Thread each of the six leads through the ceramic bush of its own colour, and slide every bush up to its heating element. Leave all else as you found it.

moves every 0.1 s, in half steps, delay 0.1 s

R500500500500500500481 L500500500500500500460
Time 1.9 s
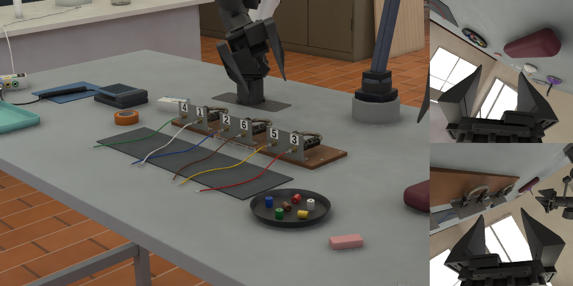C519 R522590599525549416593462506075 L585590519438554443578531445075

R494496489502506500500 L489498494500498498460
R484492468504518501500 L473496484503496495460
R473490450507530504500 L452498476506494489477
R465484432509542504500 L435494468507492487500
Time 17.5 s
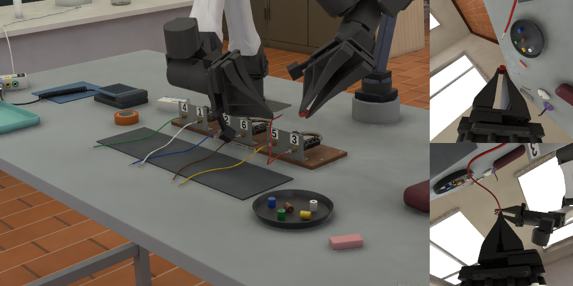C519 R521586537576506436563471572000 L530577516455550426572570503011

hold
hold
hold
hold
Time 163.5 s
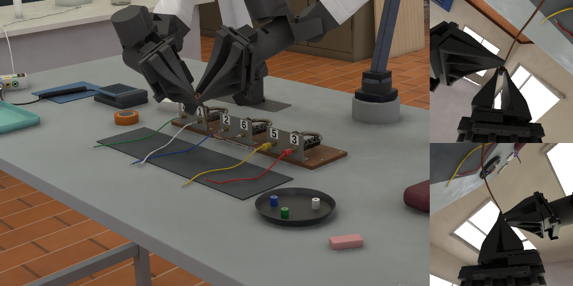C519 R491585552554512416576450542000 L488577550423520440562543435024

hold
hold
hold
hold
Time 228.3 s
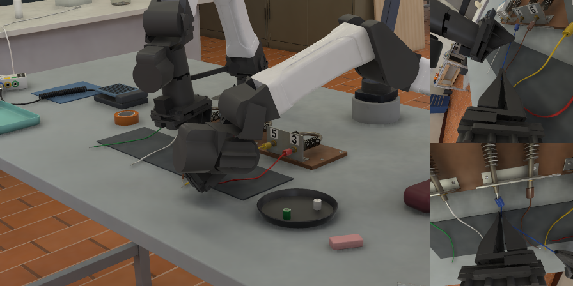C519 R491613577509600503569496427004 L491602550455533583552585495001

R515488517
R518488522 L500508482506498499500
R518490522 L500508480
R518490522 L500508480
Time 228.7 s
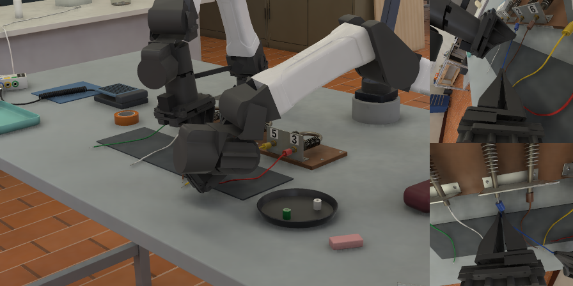C519 R493613578508600500568495427004 L491602549454533583552585495001

R520490524500500500500
R522490525
hold
R519490526
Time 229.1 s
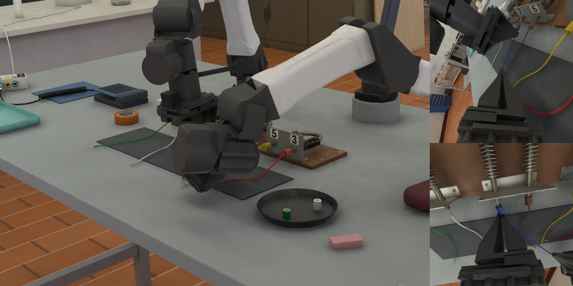C519 R494613578507600497568493427004 L491601549454532583552585495001

hold
hold
hold
hold
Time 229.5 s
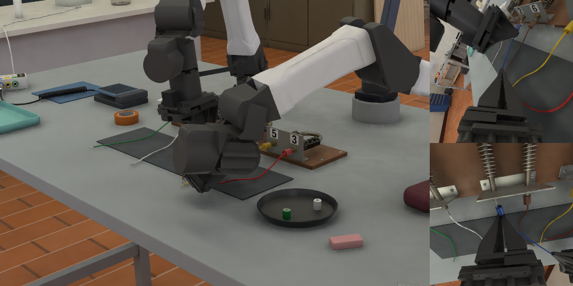C519 R494612578507600496568492428004 L491601548454532583552585496001

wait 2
R509496526509496496500 L500494498502500502500
R500500522507490495500 L498480508501500506500
R493502517507484495500 L497480514499500506500
R487506512505480495500 L496480518497500505500
R488506508505478495500 L491472514494498509500
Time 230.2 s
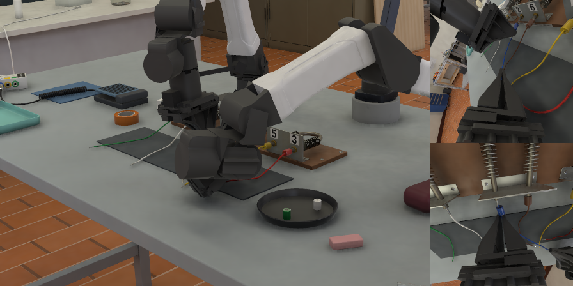C519 R493613578507600496571492430004 L491604549454532583554584497001

R490506508505480495500 L487466512492498511500
L489468512
hold
hold
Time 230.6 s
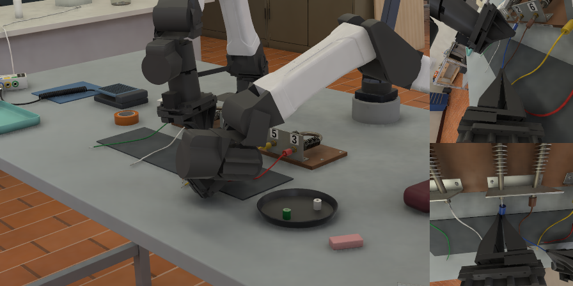C519 R492613579507600497576492436004 L491603550454532583553585496001

hold
R497502504
hold
hold
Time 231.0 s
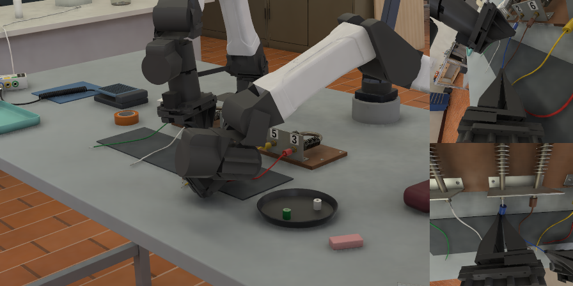C519 R492613579507600497577492436004 L491603550453532582552585496001

hold
hold
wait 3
R497498504503498496500 L498494500498500502500
R496492501 L502514492500500498500
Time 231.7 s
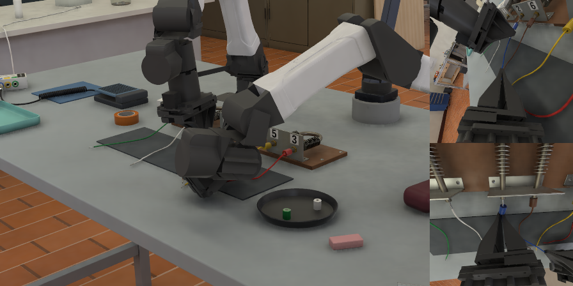C519 R492613579507600497577492436004 L491603550453532582552585496001

R496482499498498498500 L503516486
R495474497496498499500 L502512482502500498500
R497470495494498499500 L501512484
R497466495494498501500 L505516487505500495500
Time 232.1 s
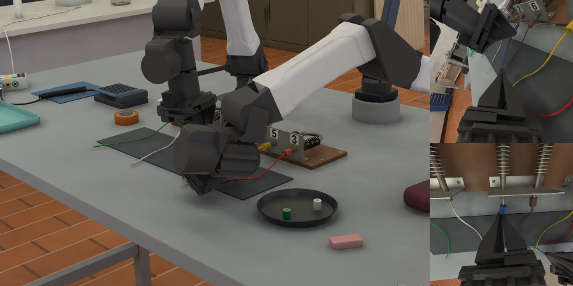C519 R491612579508600497577492437004 L490602549453532582551586495001

hold
R499468496
L506516489
hold
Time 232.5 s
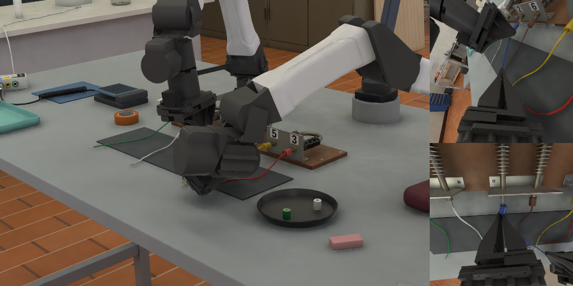C519 R491612579508600497577492437004 L491603549453532582552585496001

hold
hold
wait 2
R501478496492500500500 L502514488
R507486497 L503512486
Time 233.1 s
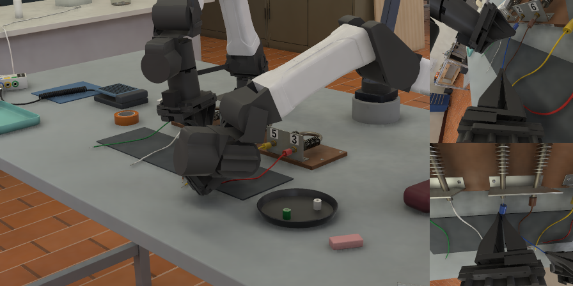C519 R491612579508600497577492437004 L491603549454532582552585496001

R511488498 L503510486504500499500
R516488503492502500500
R517490507
R520490510 L505514487
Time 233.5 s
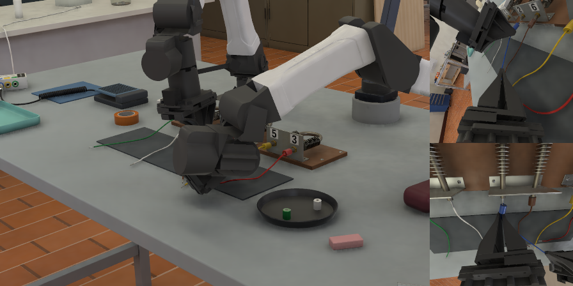C519 R492612579507600494577491437004 L491602549454532583552585496001

R522490513
R522492515 L503514484
R521492518
R520492520
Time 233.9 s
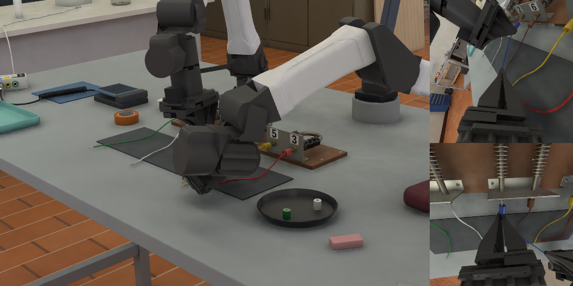C519 R493612579506600492577490437004 L491602548454532582551586495001

hold
hold
hold
hold
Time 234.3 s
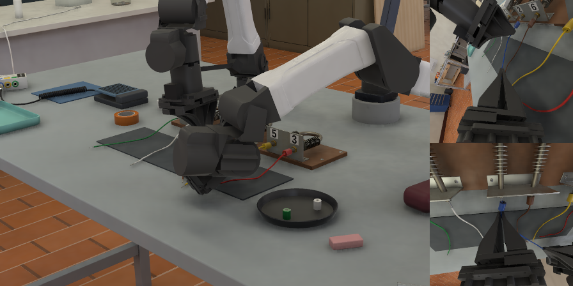C519 R493611579504599490577490437004 L491602548454532583552585496001

hold
L502514490
hold
hold
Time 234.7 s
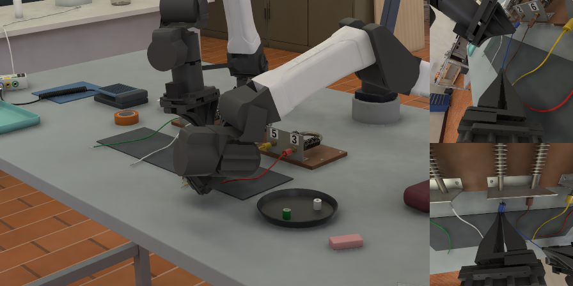C519 R493610579504599489577490437004 L491602548454532582552585496001

hold
R518502520
hold
hold
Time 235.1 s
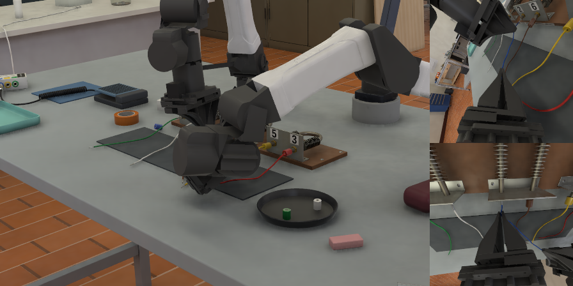C519 R493610579504599490577490437004 L491602548454532582552586496001

hold
hold
hold
hold
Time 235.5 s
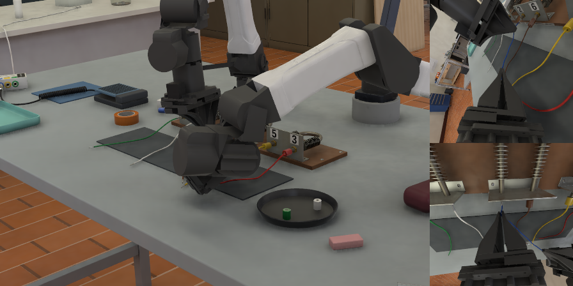C519 R493610579505599490577490437004 L491602548454532582552586496001

hold
hold
R506476501496496489540 L508510491
R497456485487490483500 L512504492
R495458474481484472500 L515496495504502499500
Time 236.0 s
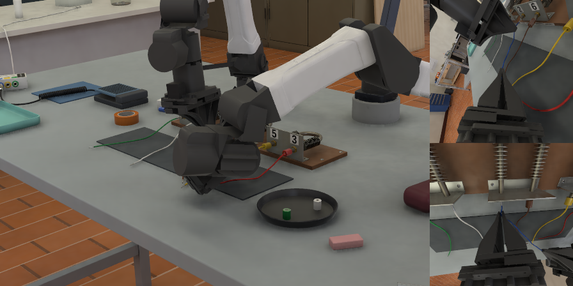C519 R493610580507599490577489437004 L491602548454532582551586495001

R495466464477480463500 L521488496506502499500
R497482463474476458500 L523480497506502499500
R506498469475472452500 L523474497506502501500
R514506470475470450500 L521470496
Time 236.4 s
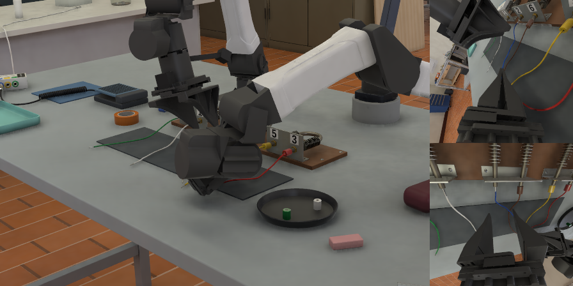C519 R491606574521595478579470446044 L492602548455532583552585496001

R517502465471470449500 L519466496503502505500
R518494461467470451500 L520462494503502507500
R516490460465472452500 L518458493503502507500
R516490462465472452500 L520456494505502507500
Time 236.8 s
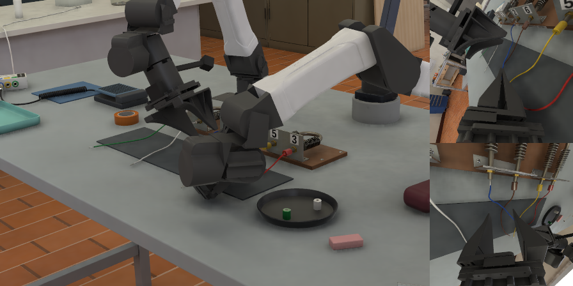C519 R491607570542586471576449460044 L494603548455531584553585496001

R514492462467472451500 L518456493
R514494462467474451500 L518456493503502507500
R514494462467474451500 L515456495502504509500
R515494466467474451500 L513454495
